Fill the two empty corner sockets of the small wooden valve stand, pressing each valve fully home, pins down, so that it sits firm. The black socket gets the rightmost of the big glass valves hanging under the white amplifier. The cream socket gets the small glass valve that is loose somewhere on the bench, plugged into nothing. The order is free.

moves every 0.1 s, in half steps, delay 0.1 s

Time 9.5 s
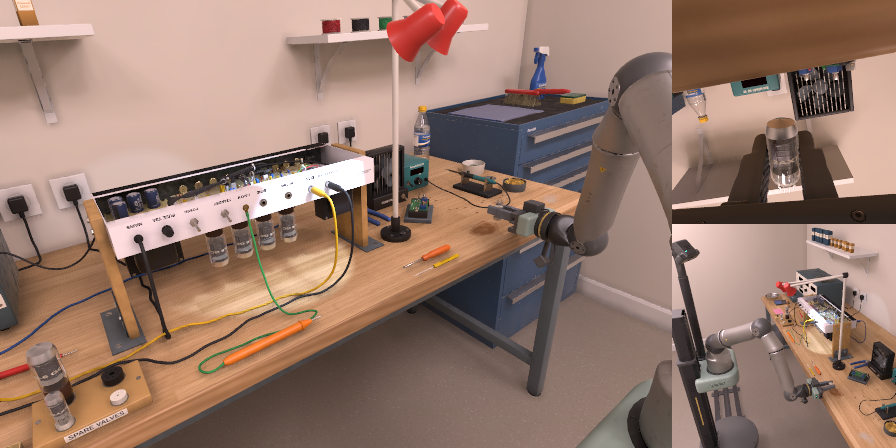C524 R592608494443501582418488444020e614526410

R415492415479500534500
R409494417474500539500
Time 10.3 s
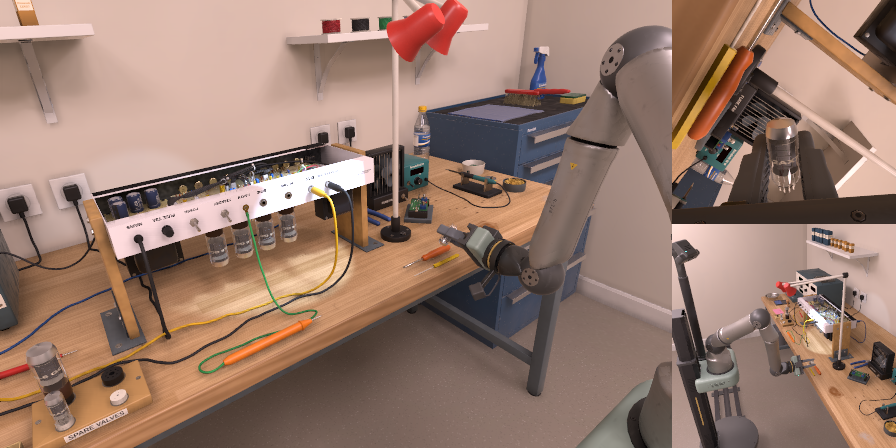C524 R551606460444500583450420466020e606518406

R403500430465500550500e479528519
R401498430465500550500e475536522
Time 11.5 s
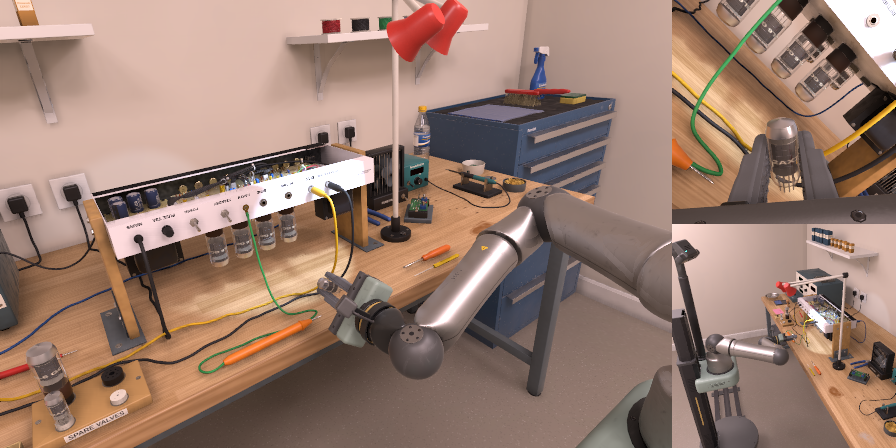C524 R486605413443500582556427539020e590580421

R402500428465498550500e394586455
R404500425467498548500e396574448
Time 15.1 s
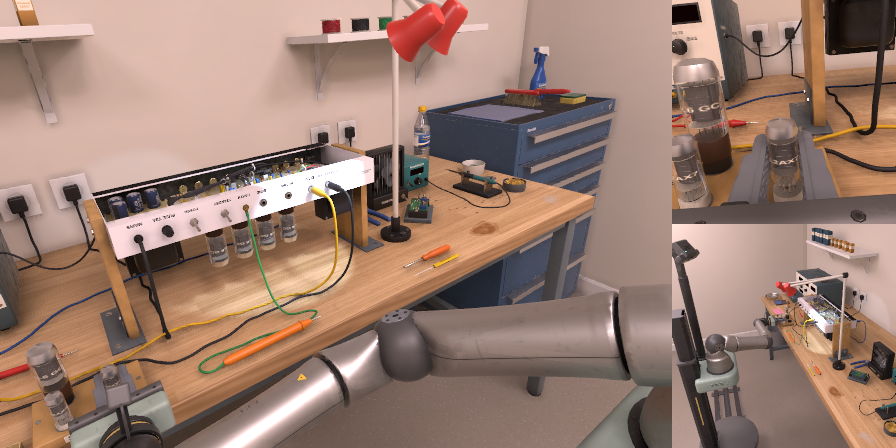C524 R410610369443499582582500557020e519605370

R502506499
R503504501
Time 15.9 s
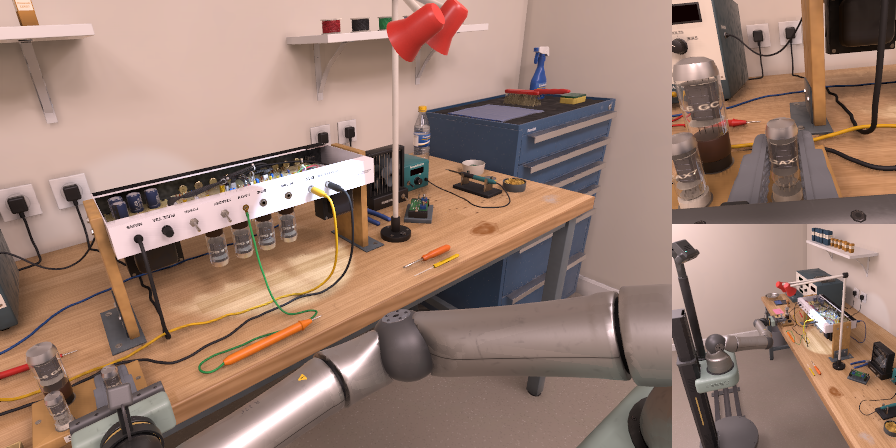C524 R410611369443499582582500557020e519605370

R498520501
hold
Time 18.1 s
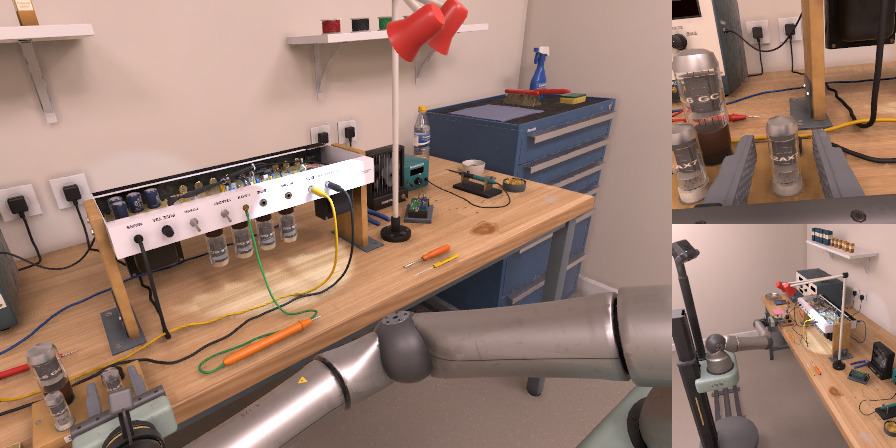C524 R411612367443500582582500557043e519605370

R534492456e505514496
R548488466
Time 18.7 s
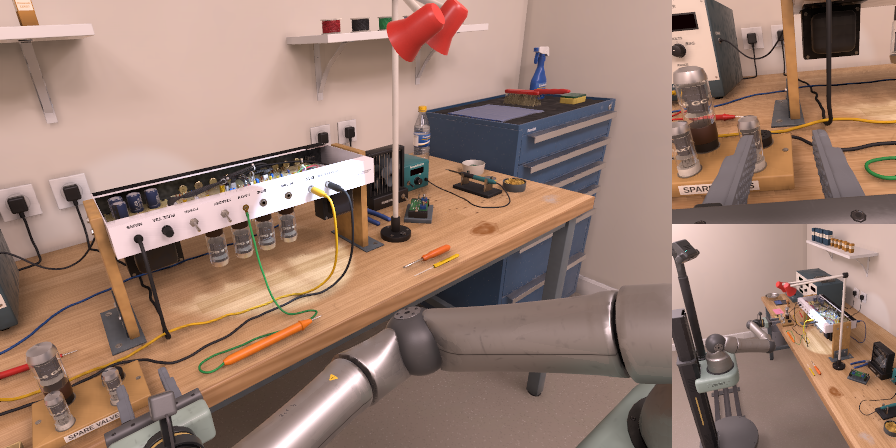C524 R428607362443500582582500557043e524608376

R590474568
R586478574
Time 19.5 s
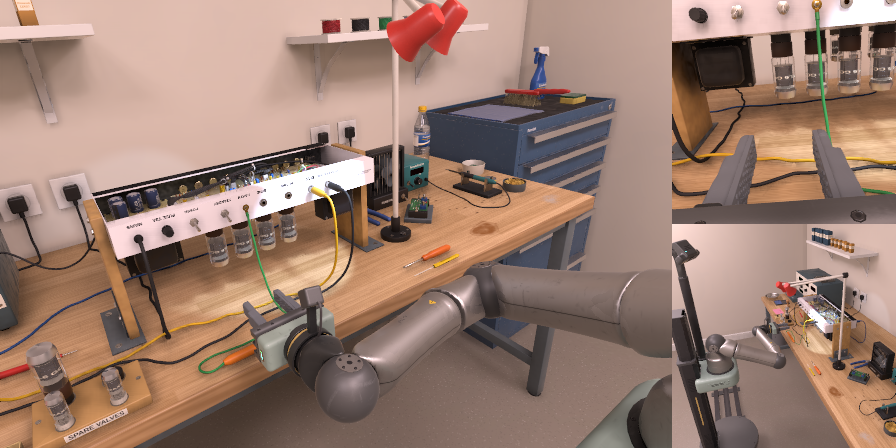C524 R466597395443500582582500557043e562608407

R581486580e617490533
R577486579e617484527
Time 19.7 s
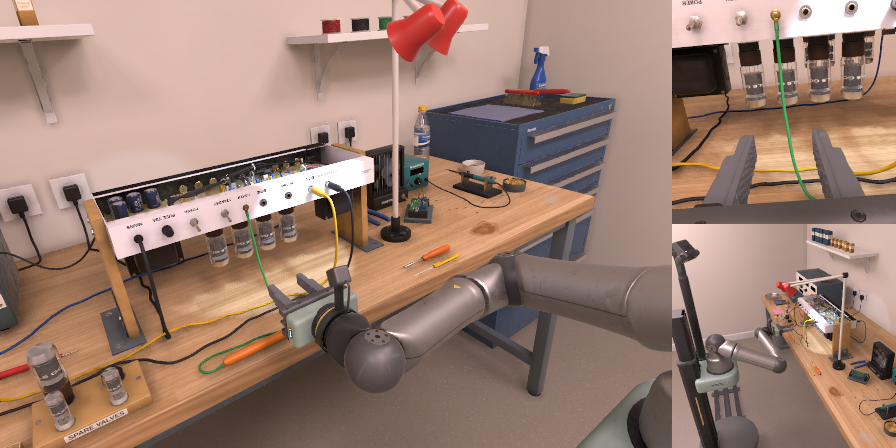C524 R475596403443500582582500557043e574607412

R571486572e605452528
R553492555e578448522
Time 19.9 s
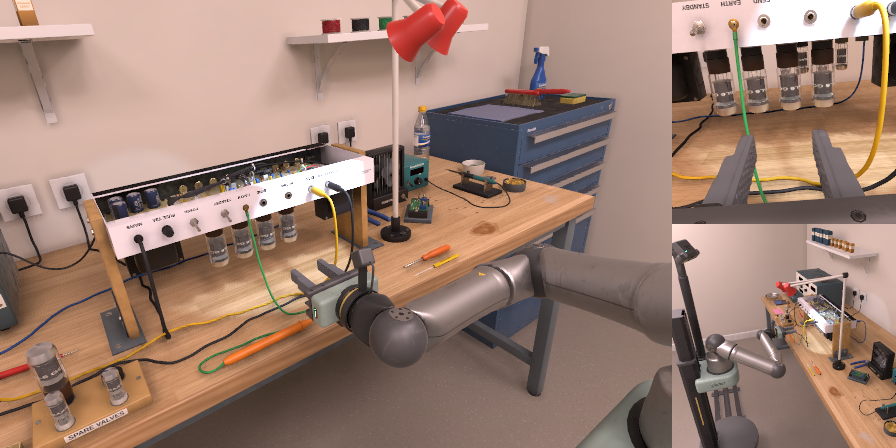C524 R484594412443500582582500557043e587605415

R532496536
R514498517
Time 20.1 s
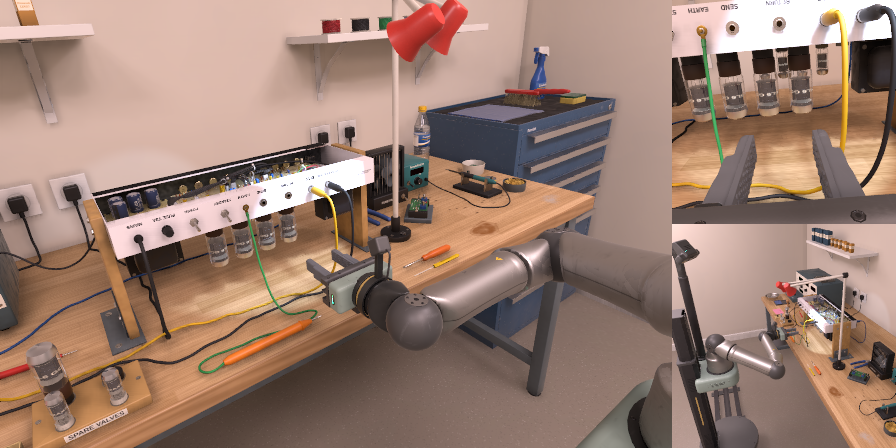C524 R489593417443500582582500557043e597599418

hold
R500500500
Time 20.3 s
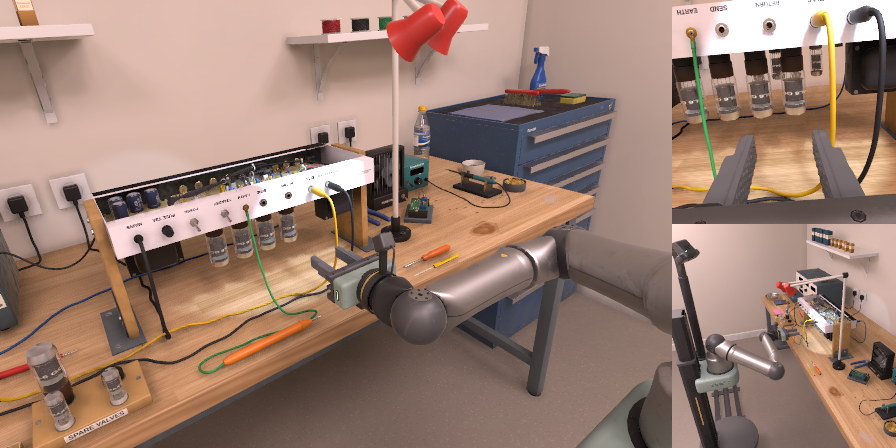C524 R490593418443500582582500557043e600598418

hold
R499502503
R490504516
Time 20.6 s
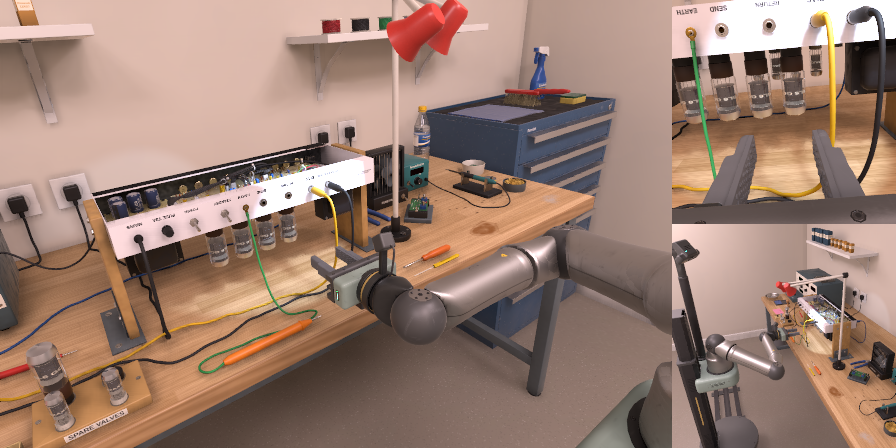C524 R490593418443500582582500557043e600598418

R480508529
R469512547
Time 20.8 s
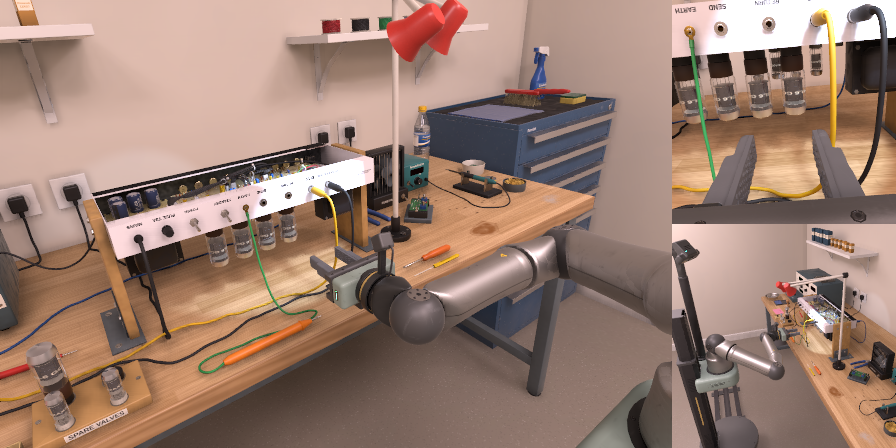C524 R489594420443500582582500557043e600598418

R461514562e491502499
R459514569
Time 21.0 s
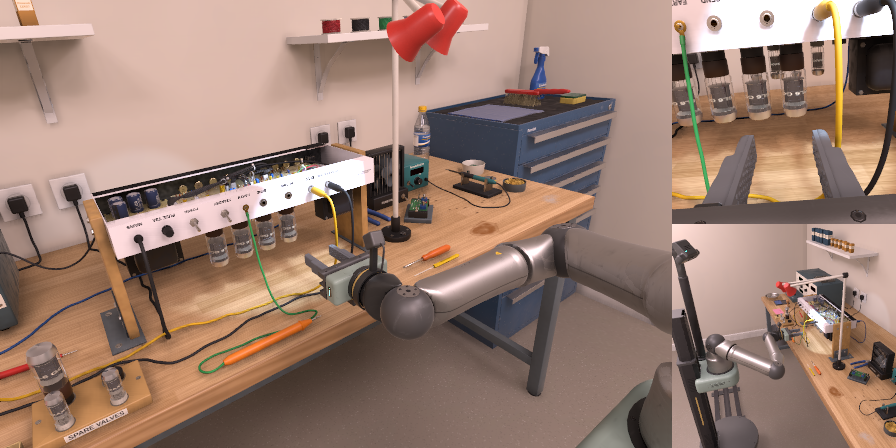C524 R486595425443500582582500557043e599597418

R462512566
R468506564
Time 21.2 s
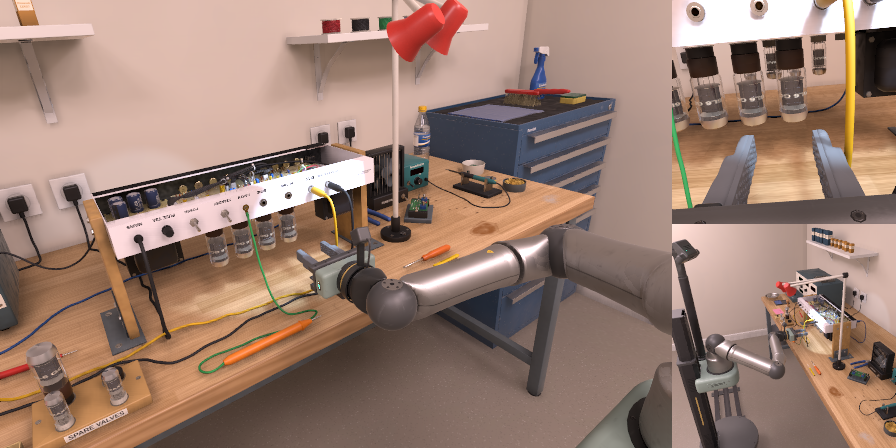C524 R482596431443501582582500557043e598597418

R474504565e494494502
R477502560e493508498
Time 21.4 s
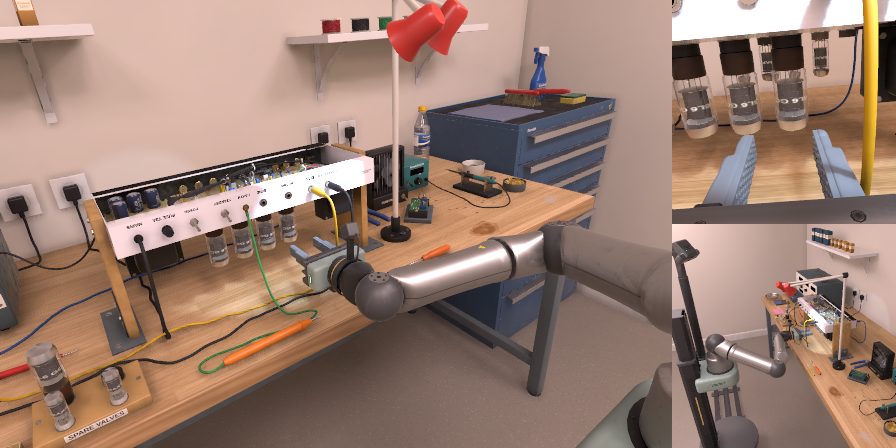C524 R477597440443500582582500557043e597595419

R474502552e488514495
R474500544e484512496
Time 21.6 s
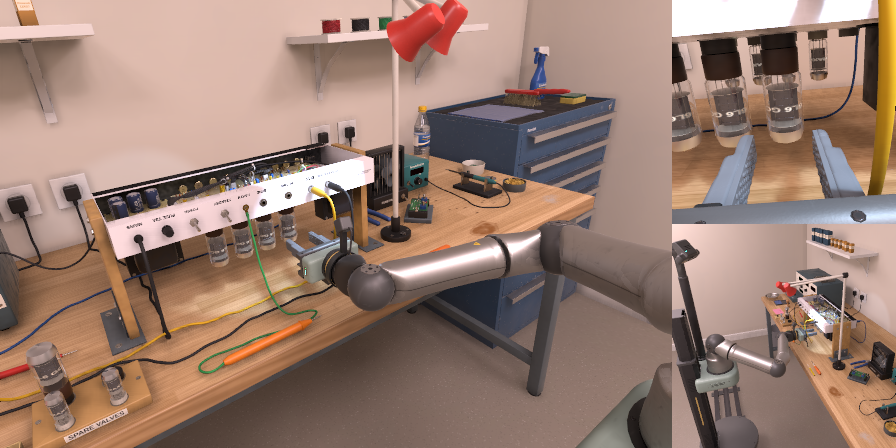C524 R475597447443500582582500557043e596596418

R474500537e482510497
R477500532e482508497
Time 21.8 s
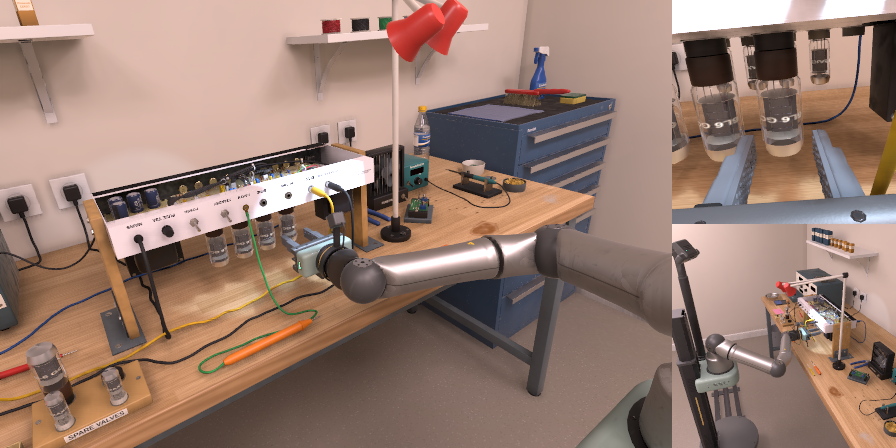C524 R472597452443500582582500557043e595597418

R478500530e482506497
R484502522e487504498
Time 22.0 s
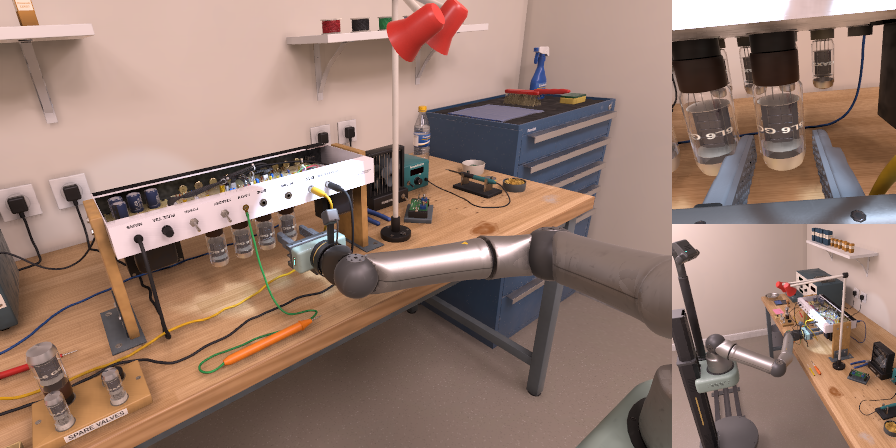C524 R469597455443500582582500557043e592598418

R490502514
hold
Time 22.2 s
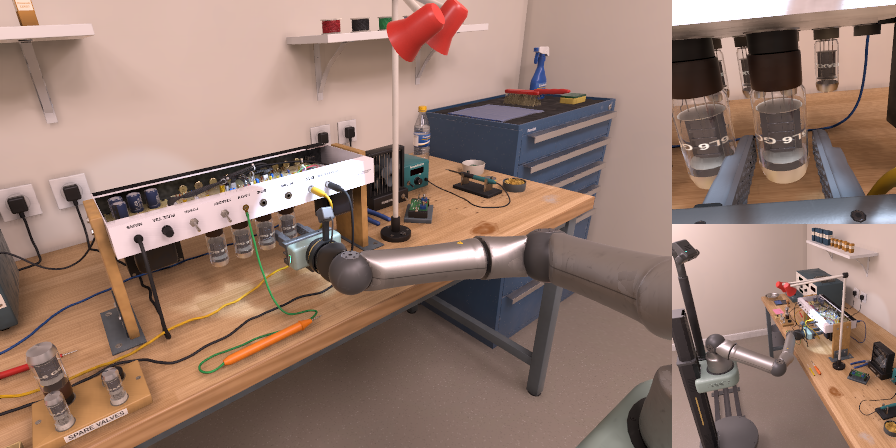C524 R467598458443500582582500557043e591599417

hold
R500500500500500500460
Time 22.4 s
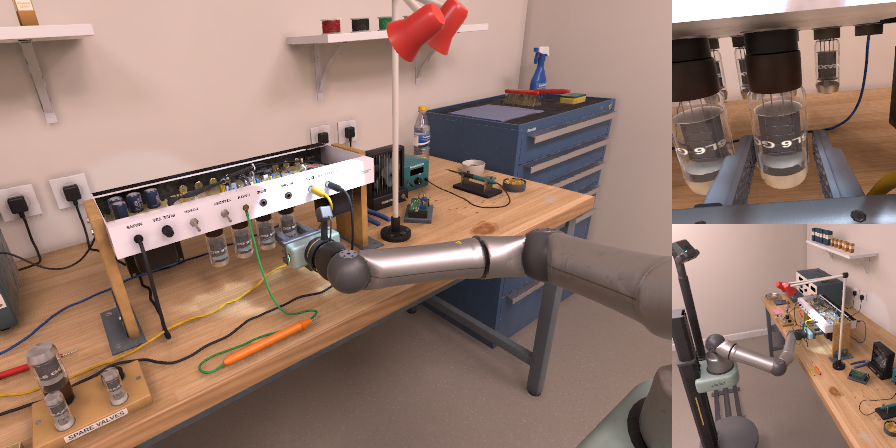C524 R467598459443500582582500557043e590599418

R500500500500500500460
R500500500500500500490
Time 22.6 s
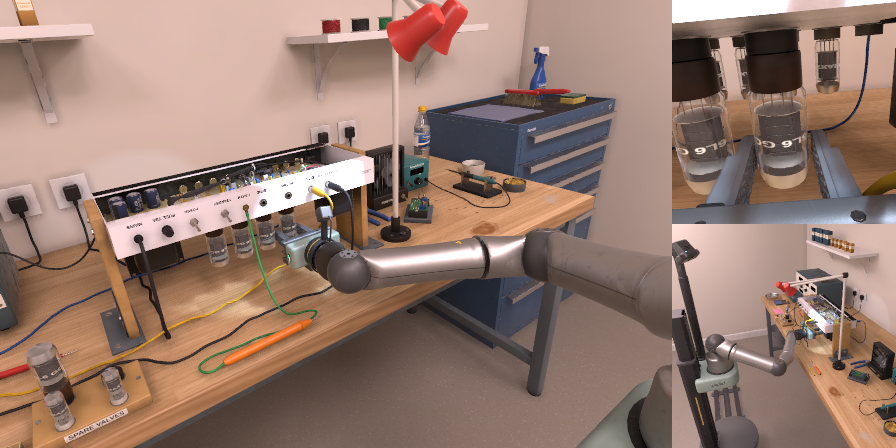C524 R467598459443500582582500557041e590599418

R498500501500500500490
R498500501500500500490
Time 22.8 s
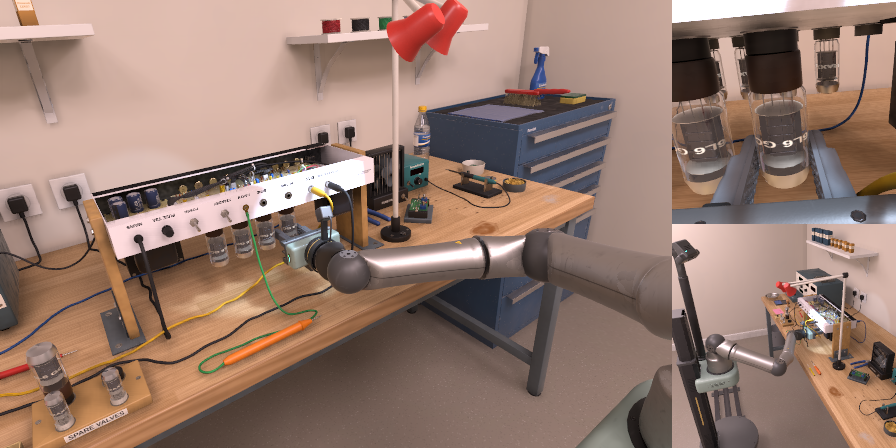C524 R467598459443500582582500557036e590599418

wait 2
R500504500
R500510500e503490503
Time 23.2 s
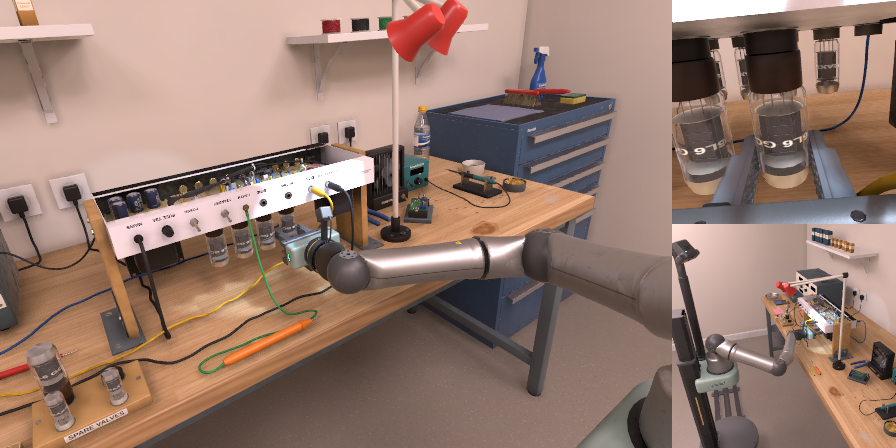C524 R467598459443500582582500557036e590599417

R499518498e499484504
R499524498e499490503
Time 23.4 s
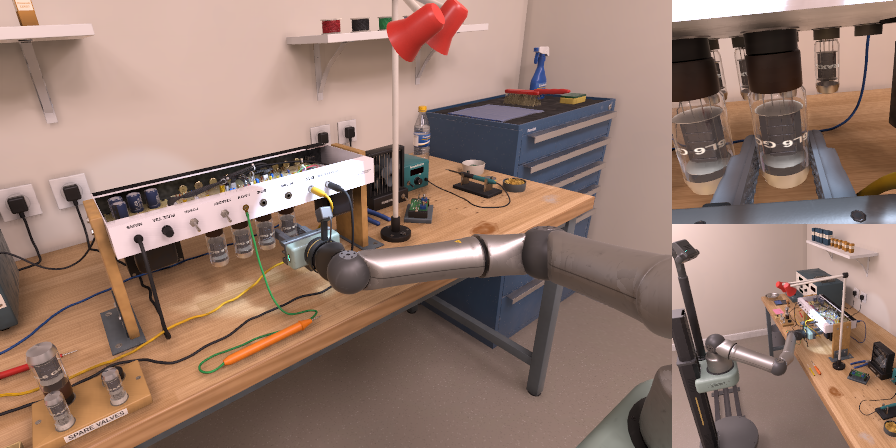C524 R467598459443500582582500557036e590598418

R499534498e500502500
R500538500
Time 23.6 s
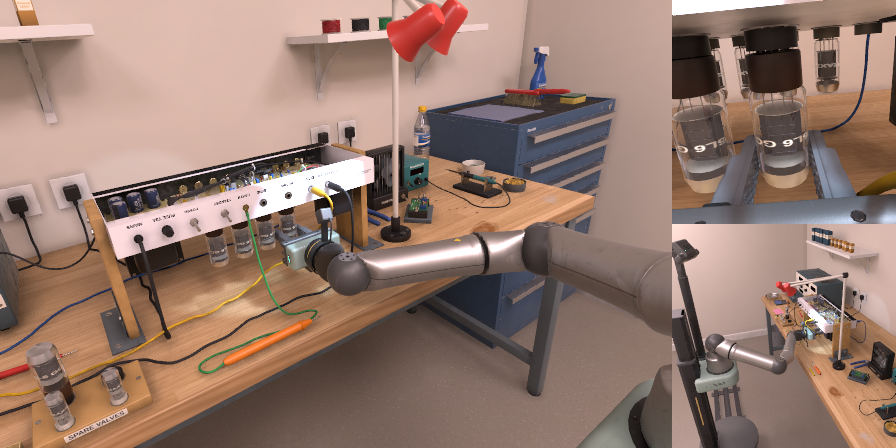C524 R467598459443499582582500557036e590596418

R500532500
R501510502
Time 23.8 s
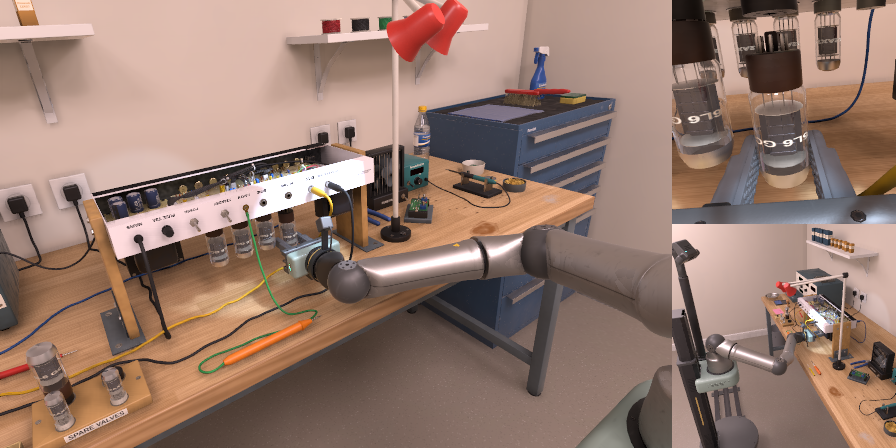C524 R467603459443500582582500557036e590597418

hold
hold
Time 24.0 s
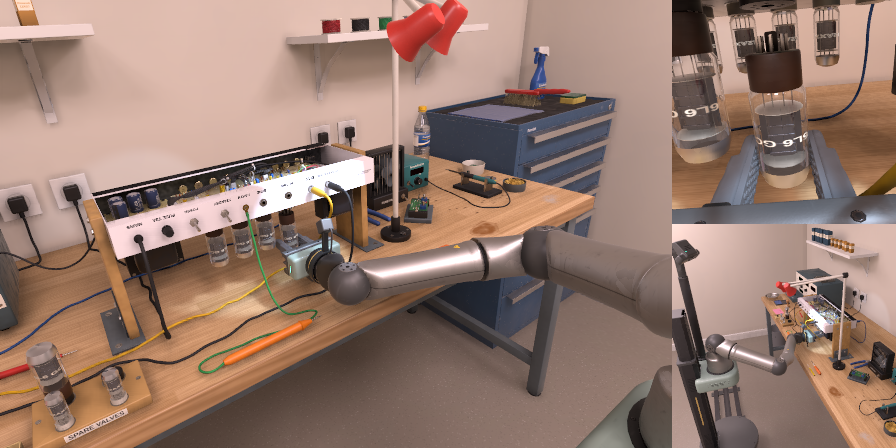C524 R467604459443500582582500557036e590598418

R499500498
hold
hold
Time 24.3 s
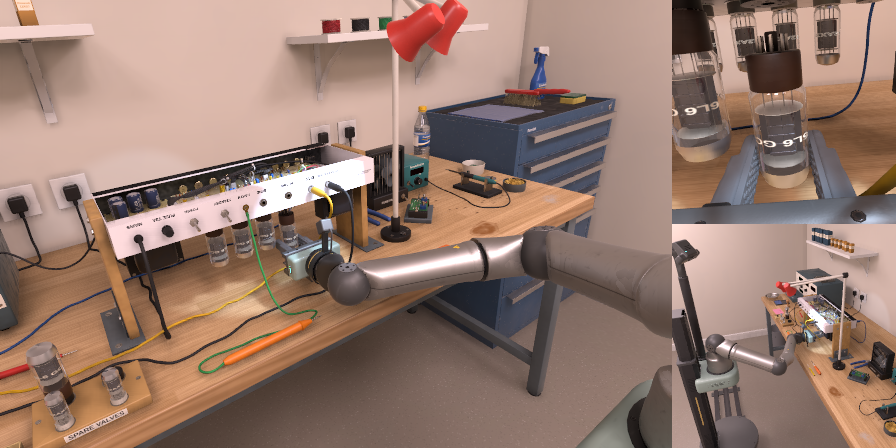C524 R467604459443500582582500557036e590598418

hold
R505500494
R512500484
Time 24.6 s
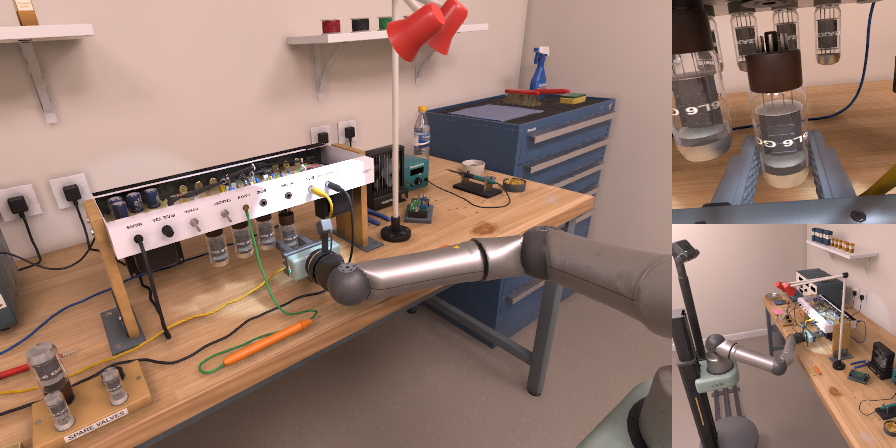C524 R467604459443500582582500557036e590598418

R523500466
R533498450
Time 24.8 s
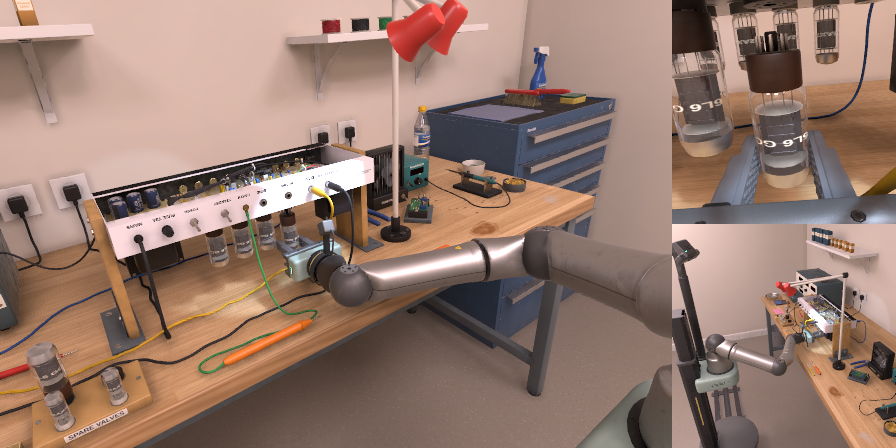C524 R468604457443500582582500557036e591598418

R544494434e531486505
R550496419e529482506
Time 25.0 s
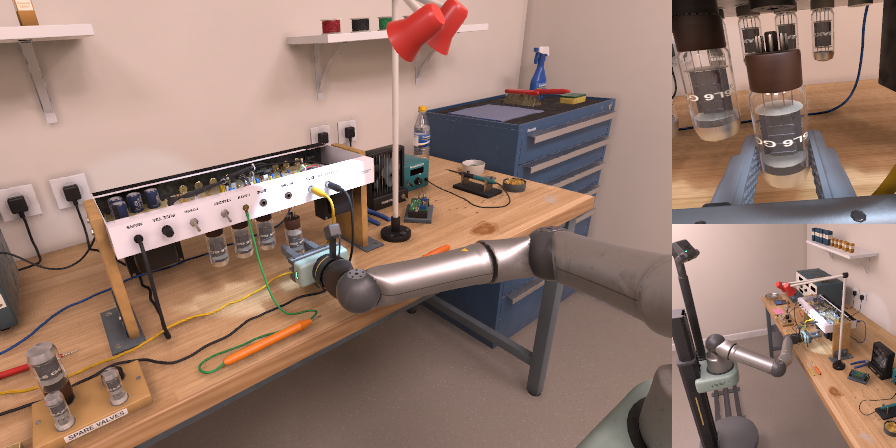C524 R471604451443500582582500557036e594598418

R555494408e527498500
R555494401e522514495
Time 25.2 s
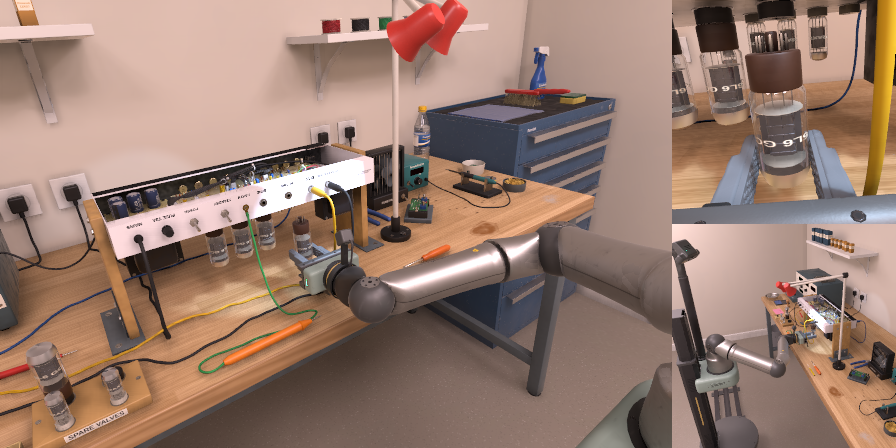C524 R477603442443500582582500557036e597596418

R550490403497500505500e513520494
R534482408493500511500e493526492
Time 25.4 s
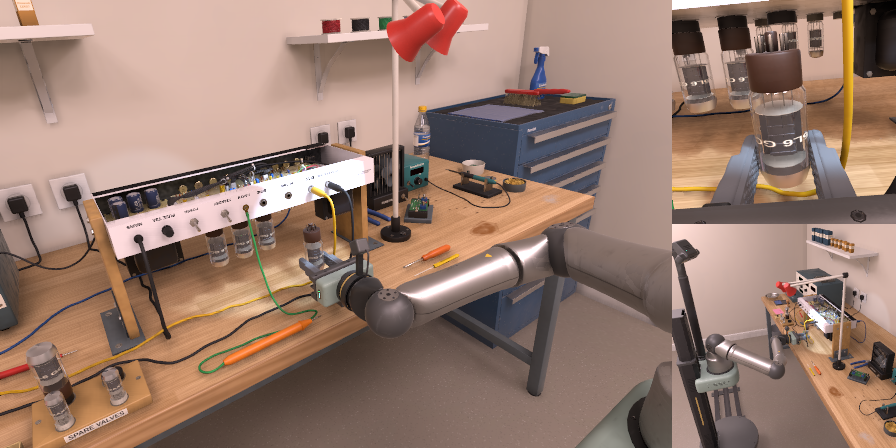C524 R483603432443500582582500557036e600597418

R504466417484502524500e460530492
R469452428474502539500e425516496
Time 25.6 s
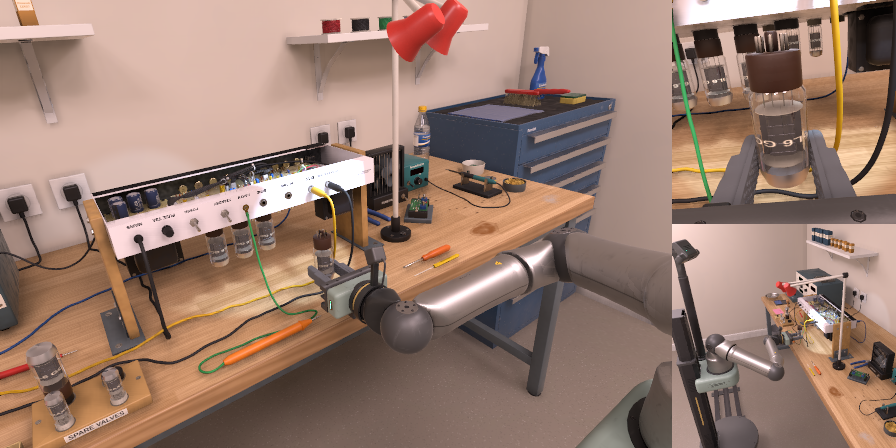C524 R487601421443500582582504557036e600600417

R445450437464500553500e405524485
R435456445456500562500e401524478
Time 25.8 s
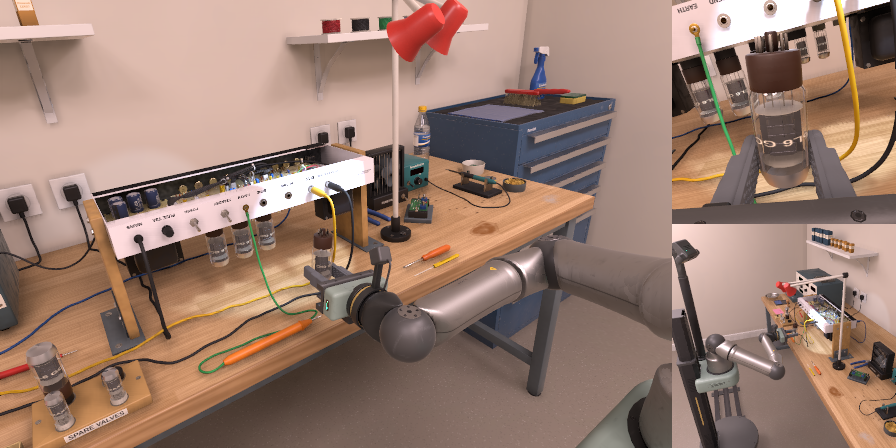C524 R484596413443500582580521555036e592602416

R430470450450500570500e402518474
R430480450448500577500e408520468
